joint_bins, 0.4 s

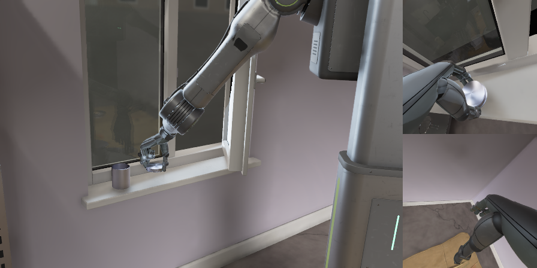R joints 34 54 99 50 -92 17, 688 -491 515, -1 0 -100, 100 0 -1, 114, tips 18 -13 147, 25 124 148, 5 125 149, -15 125 145, -33 123 122. L joints -1 39 74 3 -60 74, 462 722 70, 1 1 -100, -34 -94 -1, 68, tips 18 -12 148, 29 -98 149, 8 -97 149, -11 -48 70, -25 -48 63. Torso joints 784. Camera -957 330 635, 95 14 -28, 15 -99 4

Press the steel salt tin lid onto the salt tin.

128 128 128 128 128 128 255 128 128 128 128 128 128 128 128 128 128 128 128 128 128 128 109 158 138 159 135 129 118 128 128 128 128 128 128 128 128 128 127 127 127 128 127 127 128
